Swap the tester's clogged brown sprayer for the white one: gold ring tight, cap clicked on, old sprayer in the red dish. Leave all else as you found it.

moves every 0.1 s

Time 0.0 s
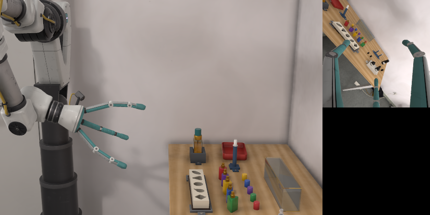C514 R477594542593535510523466409175t500404700i583548700m417548700e397491492

R500499502
B504500506
B513500521
B523501539
B529501550
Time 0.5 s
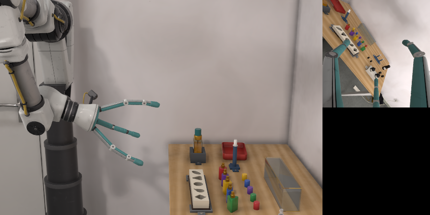C514 R490594549592535518530466411175t500404700i583548700m417548700e411491492

B530501550
R500499502 B524501540
B513501522
hold
hold
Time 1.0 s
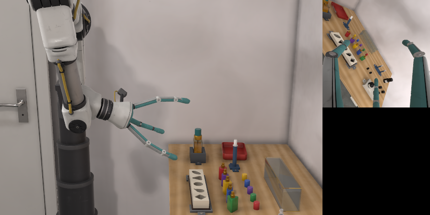C514 R507594559590536527539466414175t500404700i583548700m417548700e438491495

hold
hold
hold
hold
R503499504503500500500t500501500i499500500m501500500
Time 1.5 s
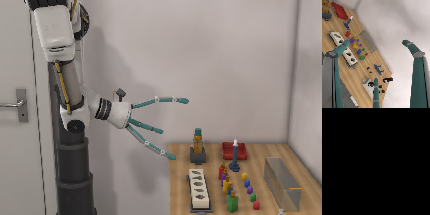C514 R507594558590536527539466414175t500404700i583548700m417548700e437491495

R510499508507500500500t500507500i494497500m506497500
R522500514514500500500t500512500i490494500m510494500
R534500521522499500500t500511500i490494500m510494500
R547501529531498500500t500511500i491494500m509494500
R558501536539497501500t500511500i491494500m509494500
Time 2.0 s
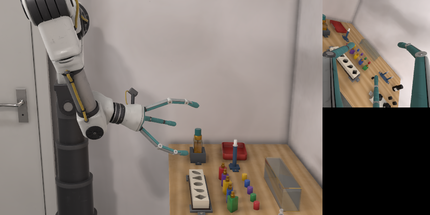C514 R518594566589528536540490409147t500420700i569540700m431540700e438498493

R566502541544496504500t500511500i491495500m509495500
R570502544546494507500t500511500i490495500m510495500
R571502546547493510500t500511500i490495500m510495500
R571502548548492513500t500511500i490495500m510495500
R569503551549491518500t500511500i490494500m510494500
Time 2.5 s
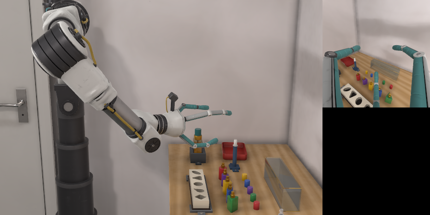C514 R545594585583508556545550426111t500439700i554531700m446531700e443525492

R567504553549491522500t500511500i490494500m510494500
R563506557548490528500t500511500i490494500m510494500
R557507560547490533500t500512500i490494500m510494500
R547508562545491538500t500512500i490494500m510494500
R536509562542493542500t500512500i490494500m510494500
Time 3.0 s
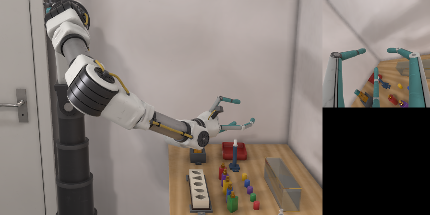C514 R567597609573500568519596479074t500458700i538522700m462522700e459550503

R523511562537495546500t500512500i490494500m510494500
R511512560532497549500t500511500i489494500m511494500
R501512557526501551500t500506499i493496499m507496499
R493512554520504551500t500519495i477487493m523487493
R489509545513505543500t500501500i498499500m502499500
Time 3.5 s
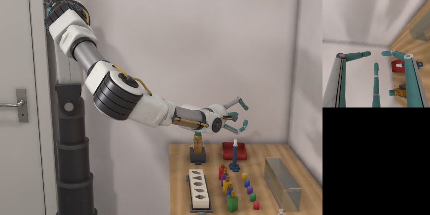C514 R570603631567520572455588517027t500479697i517510696m483510696e472556512

R486506534508504533500t500511498i487492497m513492497
R487504524504504524500t500491502i510505503m490505503
R489502518502504520500
R491502516501505519500t500492502
R489504520500507524500i503502501m497502501
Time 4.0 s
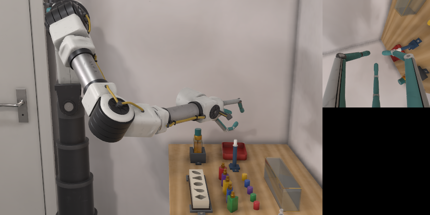C514 R566607641561538570430567524044t500471699i525514699m475514699e467573520

R485507527498510531500e515522530
R482507533496514537500e528521541
R480508535493518541500e540517550
R479508535490520541500
R477509535487522540500
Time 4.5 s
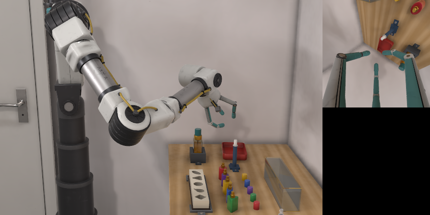C514 R558612652546570555412529537045t500471700i525514700m475514699e477582537

R475510535485524539500
R474510536484526537500
R472511537483528535500
R470511538482530532500e541486580
R469512538482530528500e538477572
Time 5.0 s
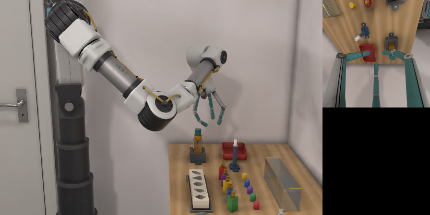C514 R546619664520595525424499565045t500471700i525514700m475514699e495581568

R470512536483529523500e535471562
R474511531485527518500e528472551
R477510526487524514500e521476542
R482508519490519510500e514481532
R487505514493513507500e509486522
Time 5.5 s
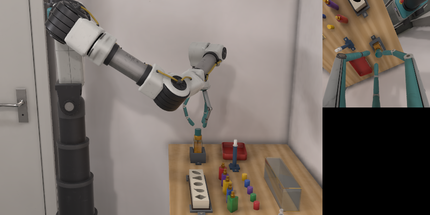C514 R535624674502600502450499587045t500471700i525514700m475514699e505572589

R492503508496508504500e506490512
R495501505
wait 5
R499499501
R498498502
hold
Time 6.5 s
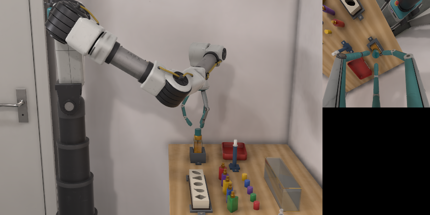C514 R534625675500600500455500589045t500471700i525514700m475514699e506569592

hold
hold
R499500501500501500500
R499504501500505500500e502498498
R500510501500511500500e502497496
R500517500500522500500e499502497
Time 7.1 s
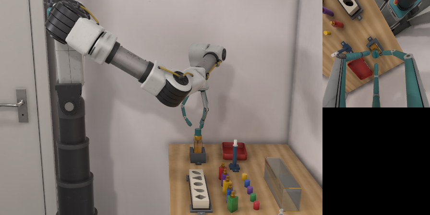C514 R534626675500600500459500591045t500471700i525514700m475514699e507569592

R500522500500531500500
R499526500500534500500
R499526501500531500500
R499522501500521500500
R499517501
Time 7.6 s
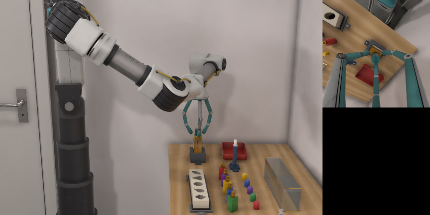C514 R534635675499600500497500600045t500471700i525514700m475514699e504573592

R499510501
hold
R499501501
hold
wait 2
Rt500505500i496498500m504498500
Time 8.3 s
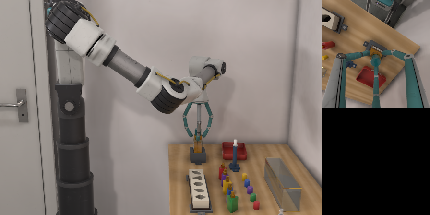C514 R534638675499600500501500600045t500471700i525514700m475514699e503574592

hold
Rt500505500i496498500m504498500
Rt500505500i496498500m504498500
Ri496498500m504498500
Rt500503499i497498499m503498499
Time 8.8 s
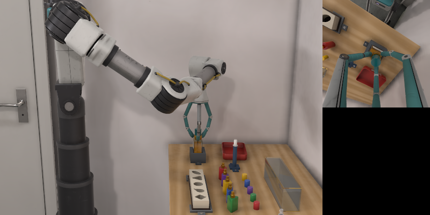C514 R534638675499600500500500600031t500478700i519511699m481511700e503574592

Rt500507497i491495496m509494496
Rt500514495i483490493m517489493
Rt500517494i480489492m521488492
Ri482489493
R499498501500495499500m519487492
R499498501500487499500
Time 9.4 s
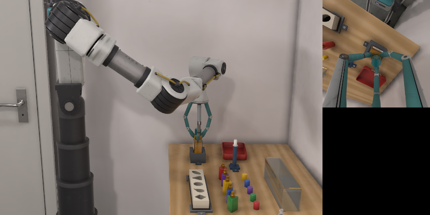C514 R534638675500600500499500600026t500481698i516510698m483511698e503575592

R499498501500474500500
R499498501500462500500
R499499501500449500500
R499499501500439500500
R499498501500433500500i485486493m522490492
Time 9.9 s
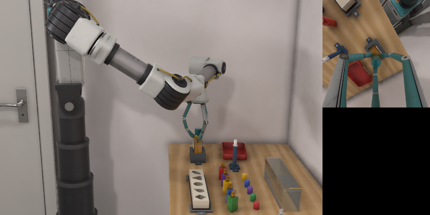C514 R534638675500600500450500586026t500481698i513513698m480506698e506571591

R499498501500429500500t500514496i488483494m524494492
R499498502500427500500i491479494m526499492
R499498501500426500500i492478494m526500492
R499498501500426500500i484482492m521495493
R499498500500426500500i478486491m515492494
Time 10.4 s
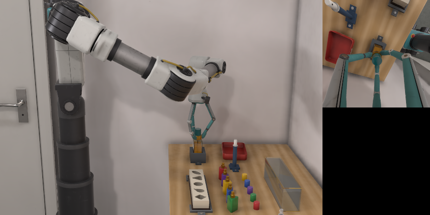C514 R534638675500600500400500507026t500481698i522507699m488511697e510563590

R499499500500426500500t500509498i482493495m505495498
R499499500501427500500e506488497
R499498501501427500500i483490494m508496497
R499498501500427500500i486488494m511496496
R499498501500426500500
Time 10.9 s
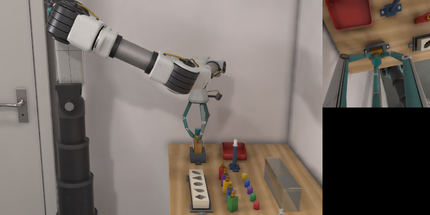C514 R534638675500600500440500420026t500481698i518511699m484509698e513558589

R499498501500426500500i488487494m512497496
R499499501500426500500
R499498501500426500500
R499499501500426500500
R499498501500426500500
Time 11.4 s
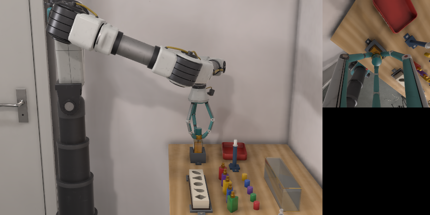C514 R534638675500600500535500406026t500481698i519510698m485510698e515552589

R499499501500427500500e503493499
R499499501500427501500
R499499501500427501500
R499499501500426500500
R499499501500426500500
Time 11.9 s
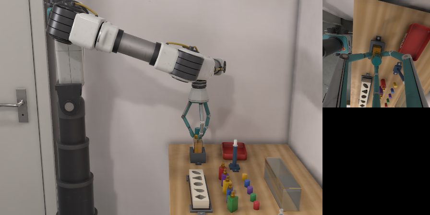C514 R534638675500600500598500478026t500481699i519510698m485509698e516549590

R499499501500426500500
R499499501500430500500i486488495m511497497
R498499501500436500500
R498499501500446500500
R498499501500457500500
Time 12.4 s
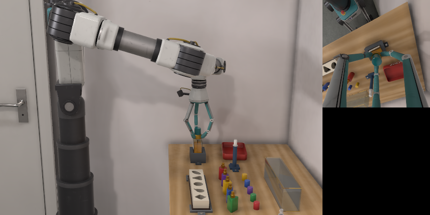C514 R534638675500600500577500564026t500481698i519510698m485510698e517545590

R499499501500471500500
R499499501500483500500
Ri485488494m510498497
hold
hold
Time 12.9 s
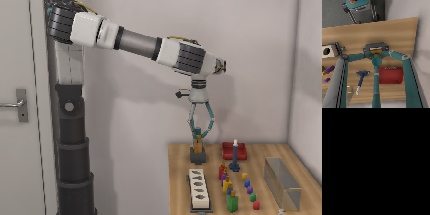C514 R534638675500600500558500582026t500481699i518510698m485510698e518544590

hold
hold
R499499501500501500500t500505499i492494498m505499499
R499499501500503500500t500501500i500500501m500500501
R499499501500510500500t500499500i501500500m499501500
R498499501500519500500t500498500i501500500m499501500
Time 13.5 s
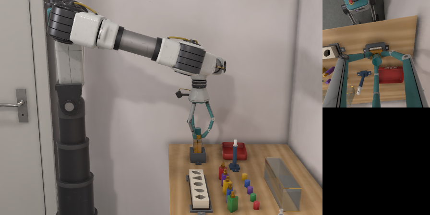C514 R534638675500600500562500578030t500479699i520511699m483510699e518544590

R498499501500532500500t500498500i502500499m499501499
R498499501500544500500t500498500i502501500m498501500
R499499501500555500500t500498500i501501500
R499499501500564500500m499500500
R499499501500570500500m498501500e496511499
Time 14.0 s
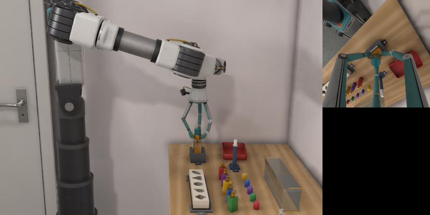C514 R534638675500600500597500523035t500476699i521512699m481512699e517546590

R499499501500572500500t500499500i501501500m497501500
R499499501500573500500t500499500
R499499500499573500500t500498501m498501501
R499499500499574500500
R499499501500574500500
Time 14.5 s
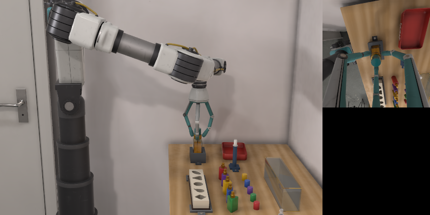C514 R534638675500600500573500431040t500474700i522513699m477513699e516550589

R499499501500574500500
R499499501500574499500
R499499501500573500500e495515500
R499500501499573500500
R499499501500574500500
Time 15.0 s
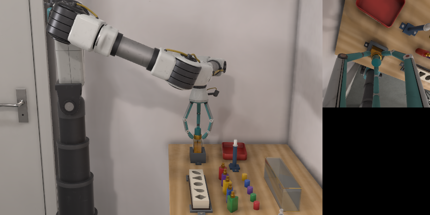C514 R534638675500600500482500402040t500474700i522513699m477513699e514555589

R499499501499574500500
R498499501499574500500
R498499501499573500500
R499499501500573499500
R499499500500574499500
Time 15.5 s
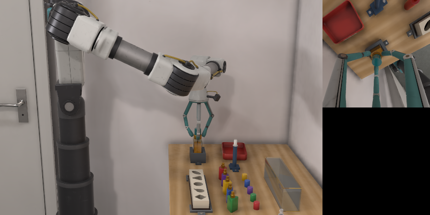C514 R534638675500600500408500462040t500474700i522513699m477513699e512560589

R499499500500574500500e491517501
R499499500500574500500
R499500501499574500500
R499499501499574500500
R499499501499573500500
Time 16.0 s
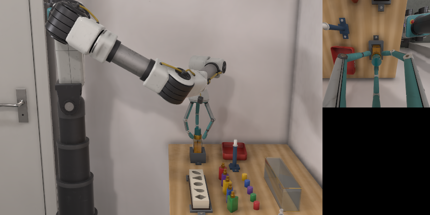C514 R534638675500600500418500558040t500474700i522513699m477513699e508566590

R499499501500572500500
R499499501500567500500
R498499501500560500500
R498499501500548500500
R499500500499536500500
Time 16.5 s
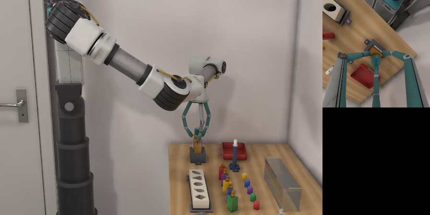C514 R534638675499600500487499599040t500474700i522513699m477513699e505572591

R499499500499523500500
hold
R499499501
hold
hold
hold
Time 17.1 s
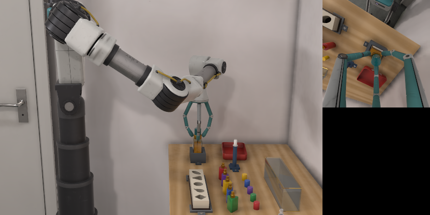C514 R534638675499600500502500600040t500474700i522513699m477513699e504573592

R499499501500499499500t500506500i497498501m504497500
R499499501500498499500
Rt500506499i496498500m504497500e498503499
R499499500500497500500m502499499
R499499501500491500500t500508497i491495497m508496497
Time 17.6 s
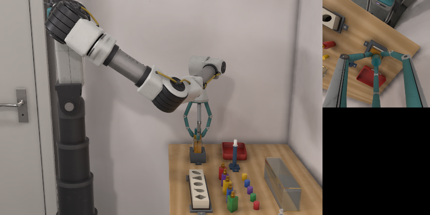C514 R534638675500600500499500600029t500479699i519511699m482510699e503574592

R499499501500482500500t500514495i484491494m516491494
R499499501500469500500t500518494i479487492m521488492
R499499501500456500500t500516495i481487492
R499498501500444500500
R499498501500435500500
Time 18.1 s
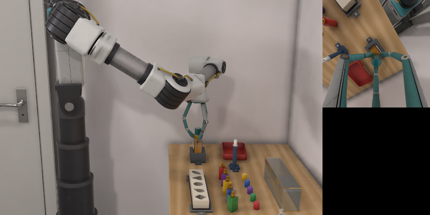C514 R534638675500600500450500587026t500481698i516511699m483509698e506571591

R498499501500430500500m521490492
R498498501500428500500
R498498501500427500500
R499499501500426500500
R499499501500426500500
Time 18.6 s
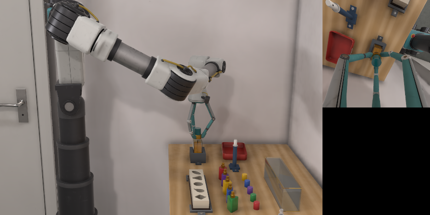C514 R534638675500600500400500507026t500481698i516510699m483509698e510564590

R499499501500426500500
R499498501500426500500
R499498501500426500500e505488498
R499498501500426500500
R499498501500426500500
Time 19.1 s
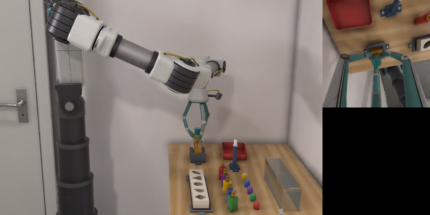C514 R534638675500600500440500420026t500481698i516510699m483510698e513558589

R499498501500426500500i482486492
R499498501500426500500
R499498501500426500500
R499498500500426500500
R499498501500426500500
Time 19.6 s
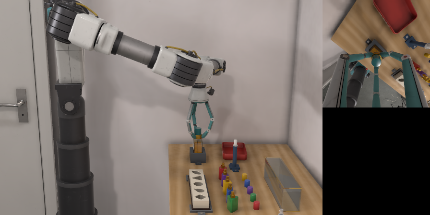C514 R534637675500600500536500407026t500481698i517510699m483510698e515553589

R499498501500426500500
R499499501500426500500
R499498501500426500500
R499498501500426500500
R499498501500426501500
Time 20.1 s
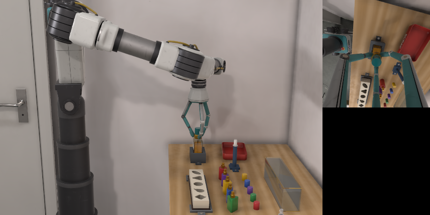C514 R534637675500600500598500480025t500481698i517510699m483510698e517548590

R499498501500426501500e502495500
R499499501500427500500
R498499501500432500500
R499498501500440500500
R499498501500452500500
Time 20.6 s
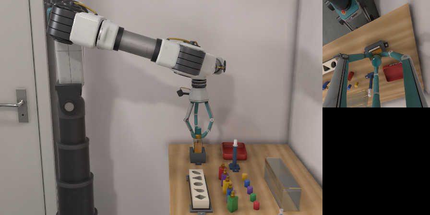C514 R534637675500600500576500565025t500481698i517510699m483510698e517545590

R499499501500464500500
R499499501500477500500
hold
hold
hold
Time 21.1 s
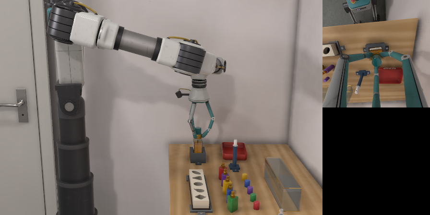C514 R534637675500600500556500583025t500481698i517510699m484510698e518544590

Rm519489492
hold
Rt500512497i486490495m515491495
R498499501500501500500t500504499i495497499m505497499
R498499501500503500500t500499500i501500500m500501500
R498499501500510500500t500499500i501501500m499501500
R499499501500519500500t500499500i502501500m499501500
R499499501500532500500t500498500i502501500m498501500
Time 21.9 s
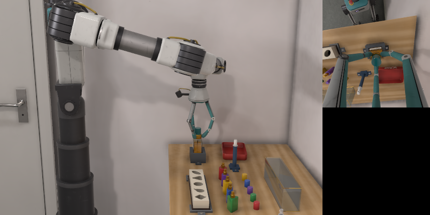C514 R534637675500600500563500578030t500479699i519511699m482511699e518545590

R499499501500544500500t500497500i502501500m498501500
R499499500500556500500
R499499500500564500500
R499499500500570500500t500499500i501501500m499501500
R499499501500572500500t500499500i502501500m498501500
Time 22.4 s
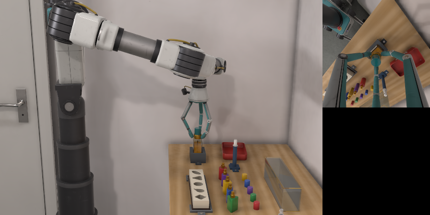C514 R534637675500600500599500515035t500476699i521512699m480512699e517547589

R499499501499574500500t500498500
R498499501499574500500e495512499
R498499501500574500500m499501500
R499499501500574499500m499500501
R499499500500574500500m499500501
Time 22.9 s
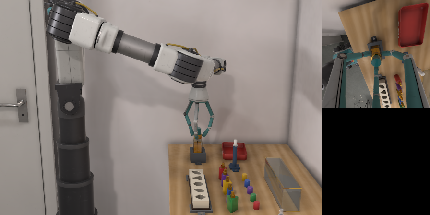C514 R534637675500600500566500425039t500474699i522513699m477513699e515551589

R499499501499574500500
R499499501500574500500
R499500501499574500500
R499499501500574500500
R499499501500574500500
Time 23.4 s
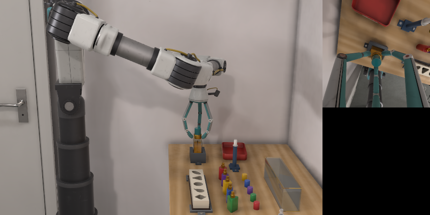C514 R534637675500600500473500404040t500474699i522513699m477513700e514555589

R499499501499574500500e493515500
R499499501499574500500
R498500501499574500500
R499499501499574499500
R499499500499574499500
